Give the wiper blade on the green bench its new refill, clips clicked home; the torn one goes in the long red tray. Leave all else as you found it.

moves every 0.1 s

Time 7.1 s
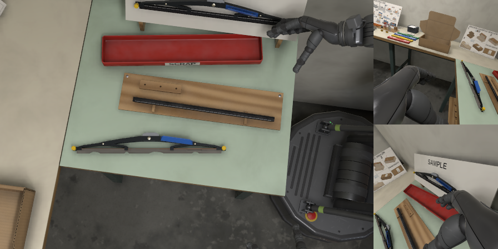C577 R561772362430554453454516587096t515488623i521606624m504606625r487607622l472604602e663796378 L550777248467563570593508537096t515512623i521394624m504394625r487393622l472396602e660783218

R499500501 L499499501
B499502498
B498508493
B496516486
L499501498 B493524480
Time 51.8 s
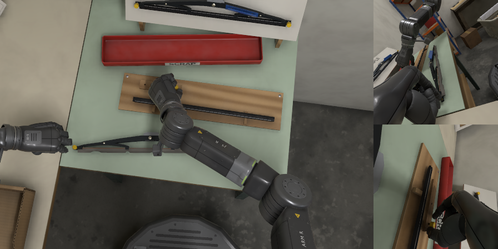C577 R492813351541575552421501562009t515530624i515564625m506543573r490541563l479539558e556767268 L418809306529596502405529493000t521456580i517452625m506457574r490459566l477462560e374760232

R501496499t500497500i500503500m500500502r500500502
R501491499m500500501r500500502l500500501
R501486499t500495500i499504500l500500501
R501483498r500499501
R501484494499502502500t500496500i500504500r500499501e504495504
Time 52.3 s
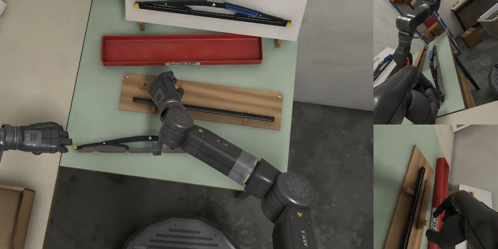C577 R492807350541575552421500562015t515525624i515568625m506543574r490541565l479539559e557766269 L418809306529596502405529493000t521456580i517452625m506457574r490459566l477462560e374760232

R501486489497505506500i500503500
R502490483495509510500t500497500i500503500
R502492479493511513500
R502493477493511513500t500498500i500502500
R502494477493511513500
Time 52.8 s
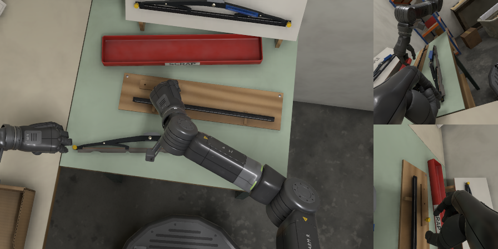C577 R492803340532587537434493574021t515522624i515572625m506543574r490540566l479539559e561769266 L418809306529596502405529493000t521456580i517452625m506457574r490459566l477462560e374760232

R503495477494511513500t500498500i500503500
R502495477494511513500
R502497477493511513500t500497500i500503500
R503498477493512513500
R503500477493512513500t500497500i500502500
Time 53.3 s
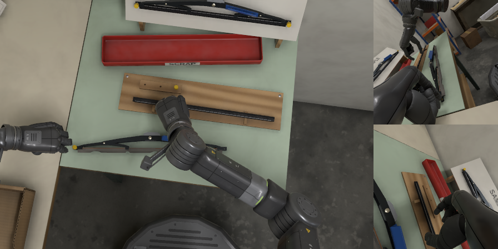C577 R492802327515597521454488588025t515519624i515575625m506543574r490540566l479539559e563776259 L418809306529596502405529493000t521456580i517452625m506457574r490459566l477462560e374760232

R502501477493511513500
R502502477493511513500t500497500i499502500e504512483
R503503477494511513500i500502500
R503504477494511513500t500497500i500503500
R503506477493511513500i500502500
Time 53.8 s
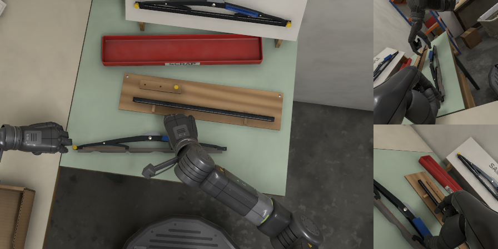C577 R492804314493599509475490596031t515515624i515578625m506543574r490540566l479539559e565783248 L418809306529596502405529493000t521456580i517452625m506457574r490459566l477462560e374760232

R503507476493511514500t500498500i500502500
R503507477493511513500
R503507477494511513500t501498500i500502500
R502507478494510512500
R502506482495508510500t500498500i500502500
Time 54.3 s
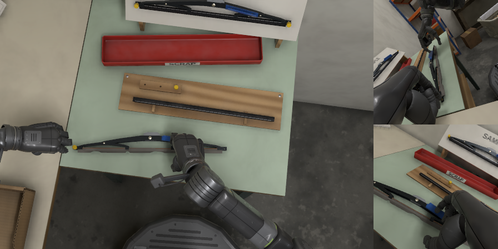C577 R492808302471596501496498600034t515513624i515581625m506543574r490540566l479539559e566791233 L418809306529596502405529493000t521456580i517452625m506457574r490459566l477462560e374760232

R502504488496506507500
R502502493498504504500
hold
hold
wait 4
R500500501
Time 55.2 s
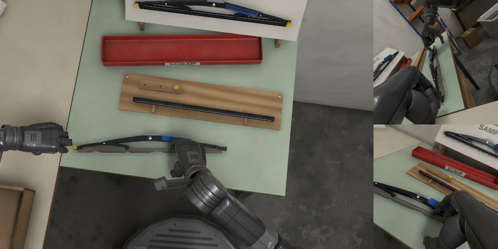C577 R492809300466594500501500600035t515512624i515582625m506543574r490540566l479539559e566792229 L418809306529596502405529493000t521456580i517452625m506457574r490459566l477462560e374760232

hold
hold
hold
R502504500 L501504500
R502508501 L502509500
R501510501 L503512500
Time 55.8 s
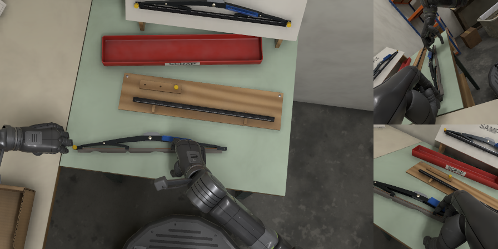C577 R492811300466594500501500600035t515512624i515582625m506543574r490540566l479539559e567792228 L418811306530596502405530493000t521456580i517452625m506457574r490459566l477462560e375761233

R500508500 L503512501
R501507499 L505509501
R501507499 L508507500
L511504500
L512502500
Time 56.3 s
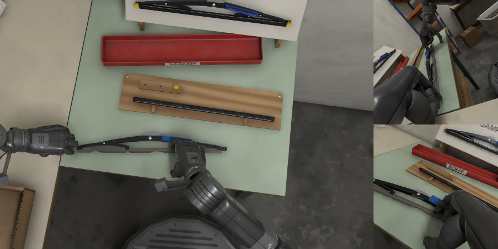C577 R492813300466594502501498600035t515512624i515582625m506543574r490540566l479539559e567793227 L421816306529596502405529493000t521456580i517452625m506457574r490459566l477462560e377764233

L513500501
L514500501
L517500501
Ri499501501 L519499502
L523499502
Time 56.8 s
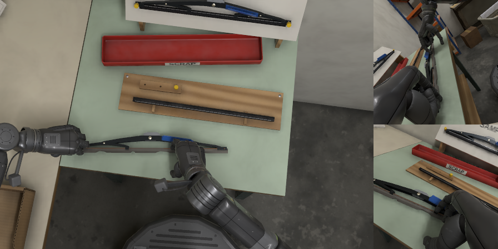C577 R492813300466594502501498600035t515512624i515582625m506543574r490540566l479539559e567793227 L429816306529596502405529493000t521456580i518455624m506457574r490459566l477462560e379766234

L527500502
L532500501
L537500501
L540499501
L541499501i499495502
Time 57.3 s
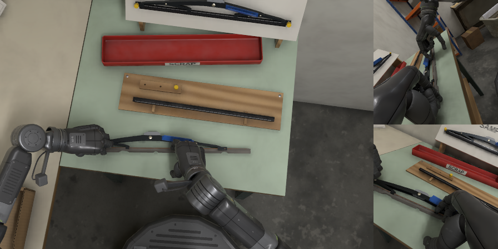C577 R491813300466594502501498600036t515512624i515582626m506543574r490540566l479539559e567793227 L446816306529596502405529493000t521456580i518454624m506457574r490459566l477462560e384771236

L541500501i499496501
L541500501
Ri500499500 L541499502
L540499501i499497501
L540499501
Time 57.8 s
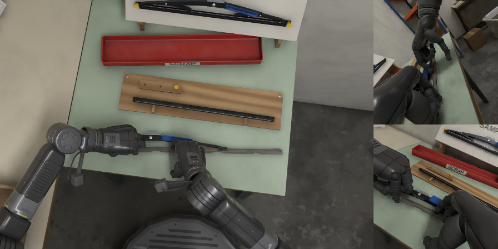C577 R492813300466594502501498600036t515512624i515583626m506543574r490540566l479539559e567793227 L468816306529596502405529493000t521457580i518454624m506457574r490459566l477462560e393776241

L539500501
L531500501
L521499501e508502507
L511499500
Ri499498499
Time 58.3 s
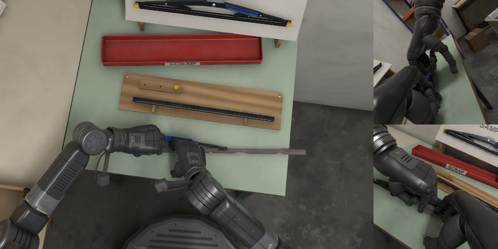C577 R492813300466594502501498600036t515512624i515582626m506543574r490540566l479539559e567793227 L481816306529596502405529493000t521456580i517453624m506457574r490459566l477462560e399779245

hold
Li500499500
hold
hold
Ri500497501 L500500501i500498501
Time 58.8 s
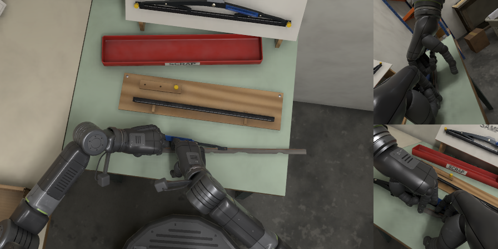C577 R492813300466594502501498600036t515512624i515583625m506543574r490540566l479539559e567793227 L481816306529596502405529493000t521457580i518455624m506457574r490459566l477462560e399779245

Li500498501
L500500501
hold
hold
R501500498e502499504 L501494501
R501494498 L500488500
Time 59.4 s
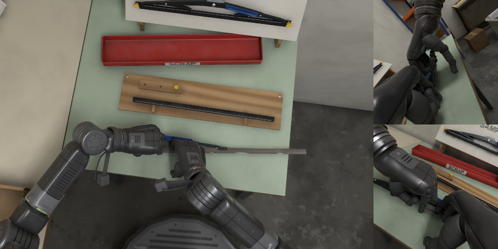C577 R492813300466594502501498600036t515512624i515582625m506543574r490540566l479539559e567793227 L481816306529596502405529493000t521456580i518453624m506457574r490459566l477462560e399779245

R501490500 L498483500
R500487500i500501500 L495483500
R500491500 L484489500
L471495500
L461499499
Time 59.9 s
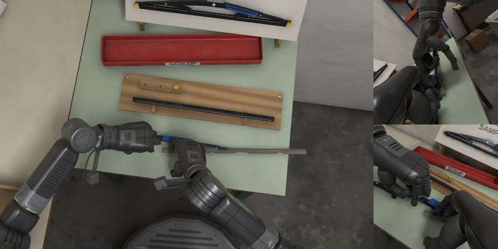C577 R492809300466594500501500600035t515512624i515581626m506543574r490540566l479539559e567792229 L474809307529596502405529493000t521456580i518453624m506457574r490459566l477462560e394776244

L457500499
L458500500
L463499500
L474499500
L484499500
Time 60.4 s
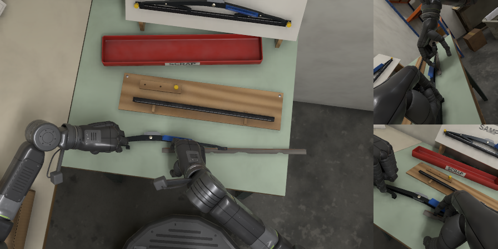C577 R492809300466594500501500600035t515512624i515581626m506543574r490540566l479539559e567792229 L454809307530595502405530493000t521456580i518453624m506457574r490459566l477462560e384770239

L493500500
hold
hold
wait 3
L502499499
hold
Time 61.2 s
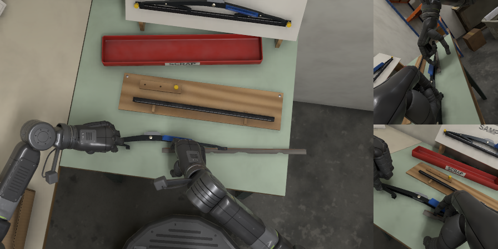C577 R492809300466594500501500600035t515512624i515581626m506543574r490540566l479539559e567792229 L452809307529596502405529493000t521456580i518453624m506457574r490459566l477462560e384770238

hold
hold
R501493500 L500496500
R503486500 L500492500
R511481500 L500487500
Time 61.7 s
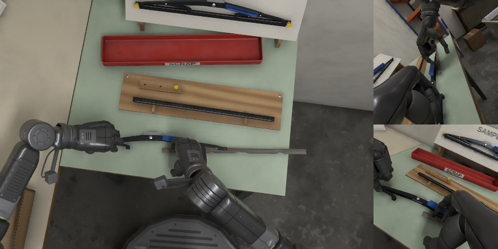C577 R492806300466594501501500600035t515512624i515581626m506543574r490540566l479539559e566792230 L452807307529596502405529493000t521456580i518453624m506457574r490459566l477462560e383769238

R518481500 L500486500
R519485500 L501487500
R515491499 L501491500
R508496499 L500495500
hold
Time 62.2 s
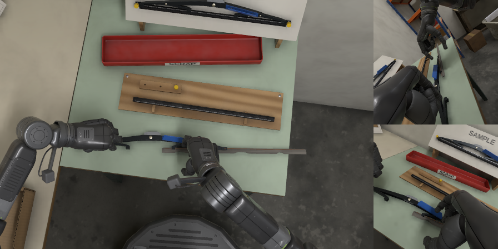C577 R499800300466594501501500600035t515512624i515581626m506543574r490540566l479539559e571791231 L452803307529596502405529493000t521456580i518453624m506457574r490459566l477462560e382767239

hold
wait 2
Rt500497501i500504501
Rt500490501i500512501
R501499500t500482500i500519499
Rt500480498i500519497
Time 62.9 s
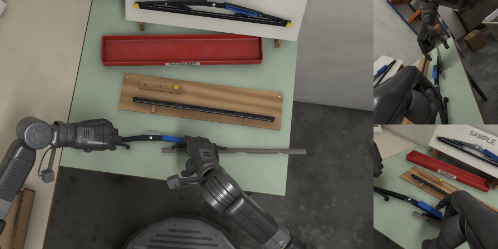C577 R499800300466594500501500600046t515506625i515590627m506543574r490540566l479539559e571791231 L452803307529596502405529493000t521456580i518453624m506457574r490459566l477462560e382767239

Rt501485498
hold
hold
hold
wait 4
R504500501t499506502i500495502 L502500501
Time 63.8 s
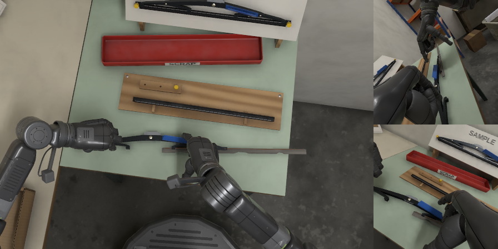C577 R499800300466594500501500600072t515488623i515605624m506543574r490540566l479539559e571790231 L452803307529596502405529493000t521456580i518453624m506457574r490459566l477462560e382767239

R506502502t499507502i500492502 L504501502
R510503502501500499500t500507502i501491502 L505501503
R513504502501500498500t500509502i500490502m500500498r500500499l500501499 L506502504
R517505503502500498500t500503500i500498500m500501500r500500501l500500501 L508503505500499501500
R520507504502501497500i500498499 L510504506
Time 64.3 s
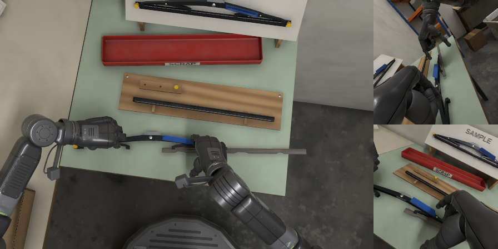C577 R506803301469595502501498600056t515498625i515594626m506544574r490540566l478539559e576790229 L455805309529596502405529493000t521456580i518453624m506457574r490459566l477462560e384769241

R523508505502501497500t500499499i500500499m500500501r500500501 L512504508501499500500
R525509506503500497500t500502499i500498499e521494494 L512506509
R526509506503500497500i500496499e522493493 L513506509500499500500
R526509505502501496500t500505500i500495497e519493492 L513505509500499500500
R526509505502501496500t500504499i500495495e517494491 L512505508500499500500
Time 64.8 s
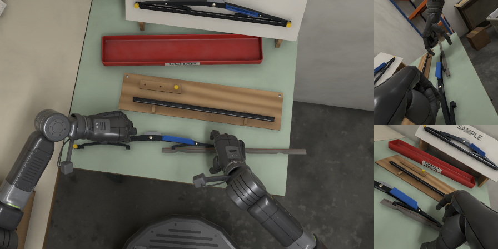C577 R519808304476597507502494600050t515501624i515588623m506544574r490540566l478539560e585787225 L461808314529596502405529491000t521456580i518453624m506457574r490459566l477462560e390772245

R525509505503500496500t500505497i500495492e517494491 L510504507500499500500
R524509505503500497500t500505495 L507504505
R522508505502501497500t500505493i500496492 L506504503
R518507504502501497500t500504494 L504504502500499500500
R514506503502500498500t500505491i501496493 L503503502
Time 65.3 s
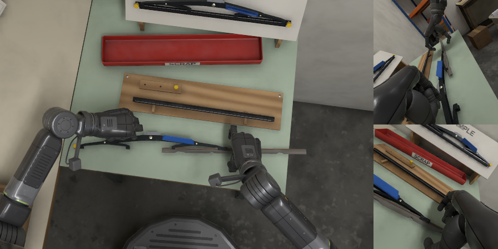C577 R531813307481598511502489599038t515509617i515581612m506544574r490540566l478539560e593784221 L464810316529596502405529490000t521456580i518453624m506457574r490459566l477462560e393773247

R510506502501500498500t500505491 L501503501
R507505501501500499500t500505492i500496496 L501503501
R505505500t501505495i500497498 L501503500
R504505500t501505497i500496499 L501503500
R503504501t501505499i501496500 L501504500
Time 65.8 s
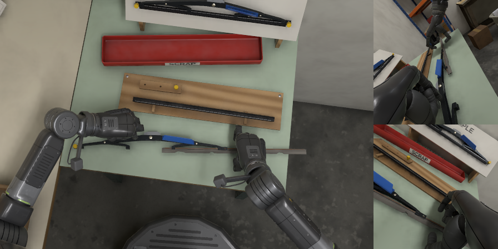C577 R534816307482598512502488599027t516518607i516576608m506544574r490540566l478539560e595783219 L465812316529596503405529490000t521456580i518453624m506457574r490459566l477462560e394774247

R502504501t501505499i501495500 L500504500
R501505500t500504500 L500504500
R500505499t500503500i500495500 L500503500
R500505500t500502500 L500504499i499499500
R500506500i500495500 L500506499
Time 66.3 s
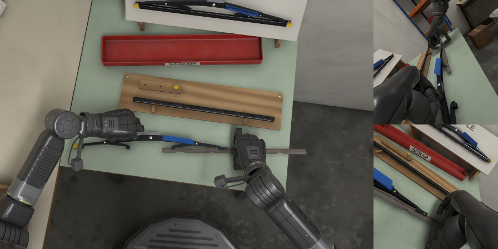C577 R534818307482598512502488599018t517523606i517569608m506544574r490540566l478539560e594784218 L465814316529596503405530490000t521456580i517454624m506457574r490459566l477462560e395774247

R500505500t501503500 L500507500
R500504500t500503500 L500507500
Rt500504500 L500507500500500501500i500498501
R500501501t500501500
Rt500501499i500497499m500500499r500500499l501501499 L499508500i499497501
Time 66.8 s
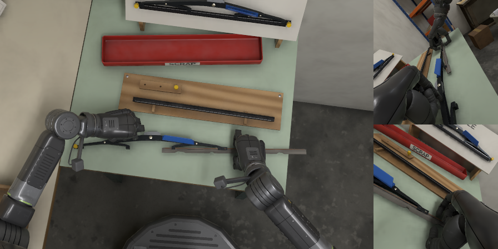C577 R534820307482598512502488599013t517527606i517566608m506543574r490540566l478539560e594784217 L465814316530595503405530490000t521457580i518454624m506457574r490459566l477462560e395775247

Rt500504498i501493498m500500497r500500497l501500497 Li499496501
Rt501507497i502491496l501500497
Rt501507498i501493497m500500497r500500497l501500497 Li499496501
R500500502t500498502i499505502m500500502r500500502l500500502
R499500502t500496502i499508503r500500502l500500502
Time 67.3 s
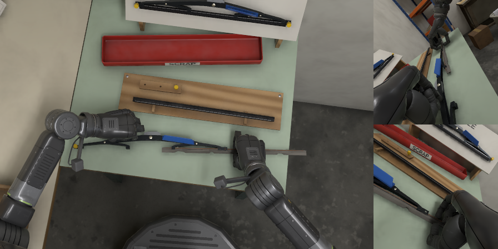C577 R534820307482598512502488599004t518532604i519560605m506543571r490540563l479539557e594784218 L465814316530595503405530490000t521457580i518454624m506457574r490459566l477462560e395775247

Rt500496502i499507503 Li499495502
R500500502m500500502r500500501l500500501
Ri499500500
Li499494502
Rt500505500i501495500 L500508500
Ri501495500
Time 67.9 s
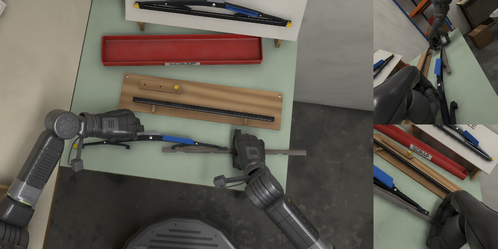C577 R534820307482598512502488599008t518530606i518564608m506543574r490540566l479539559e594784218 L465814316530595503405530490000t521456580i517453624m506457574r490459566l477462560e395775247

Ri501495500
Ri500495500 Li498494502
Rt500496500i500495500
Rt500496500i500495500
Ri501494500
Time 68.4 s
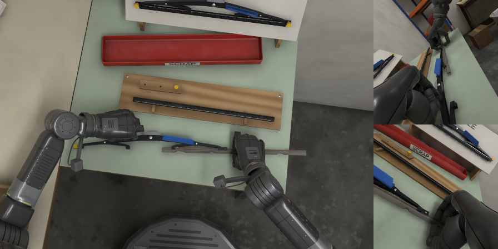C577 R534820307482598512502488599006t517529606i518557609m506543574r490540566l479539559e594784218 L465814316530595503405530490000t521456580i517453624m506457574r490459566l477462560e395775247

Rt500501500i500499499
Rt501505499i501497498m500500498r500500498l500501498 Li498494502
Rt501506498i501497497m500500497r500500497l501500497
Rt500504498m500500497
Rt500503499i501496498m500500497r500500497l501500497
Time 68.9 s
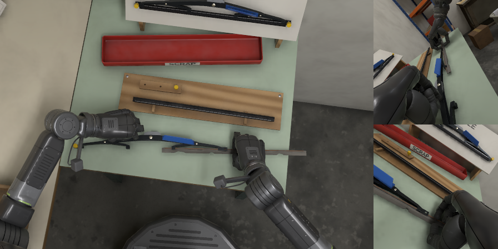C577 R534820307482598512502488599002t518533606i519557608m506543572r490540563l479539557e594784218 L465814316530595503405530490000t521456580i517452624m506457574r490459566l477462560e395775247

Rt500503498i501494497m500500497r500500497
Rm500500497l500500498
Ri500495497m500500497r500500497l500500498
R500501502498500500500
R501501502496500500500m500500497r500501497l500501498
R502501502494500500500
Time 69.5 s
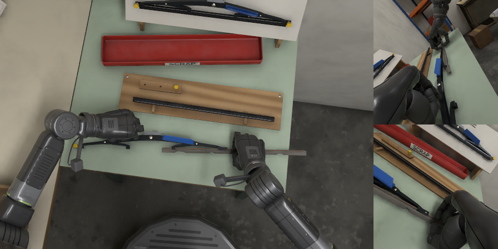C577 R534820307482598510502490600002t518533606i518557608m506543567r491540559l479539553e594784219 L465814316530595503405530490000t521456580i517452625m506457574r490459566l477462560e395775247

R504501502492500500500m500500497l500501498
R507500502494500499500m500501498r499501499l500501499
R511500502
R515500501
R518500501t499503498m500501499r500501499l500501499
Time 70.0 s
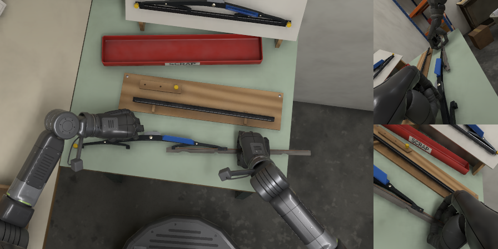C577 R538820307483599502502498600002t518533606i518557608m506544564r490541557l478541552e596782221 L465814316530595503405530490000t521456580i517452625m506457574r490459566l477462560e395775247

R523500501
R530500502
R535500501 Li499495501
R537500501e525480491
R537500501 Li499494502
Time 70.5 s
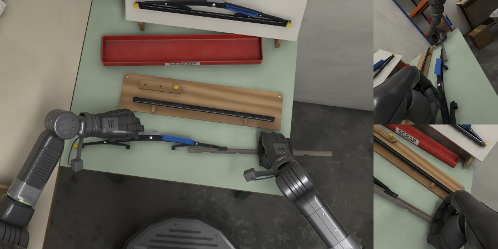C577 R554820307483599502502498600003t518533607i518557608m506545563r490542556l478542551e607774216 L465814316530595503405530490000t521456580i517452624m506457574r490459566l477462560e395775247

R536500502 Li499496502
R536500501 Li498492503
R536500501 Li499496501
R536500501 Li499497501
R536500501 Li499498500
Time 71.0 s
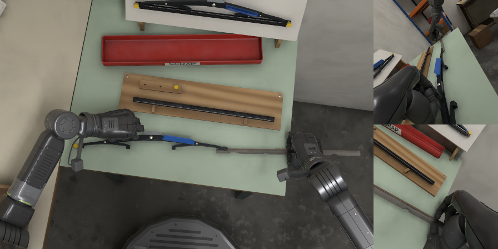C577 R573820307483599502502498600003t518533607i518557608m506545563r490542556l478542551e617764212 L465814317530595503405530490000t521456580i517452625m506457574r490459566l477462560e395775247

R532500501 Li499496501
R525500501 Li499496501
R514499501 Li499495501
R506499501
Li499494502
